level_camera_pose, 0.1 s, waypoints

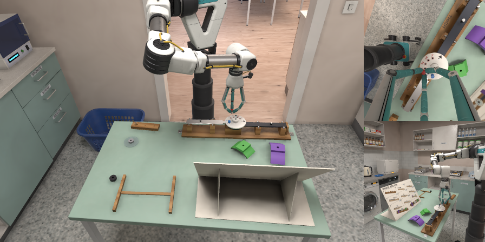R 195 754 966, -1 100 0, -12 0 -99, 7, tips 0 -12 199, 7 4 199, -9 5 199. Base. Camera 877, -4 64 77, 100 7 0
R549688492499600500488500401007t500500500i500500500m500500500 B500500500

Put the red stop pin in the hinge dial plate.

R552693492500600500489500401000t500508497i490494495m510495497
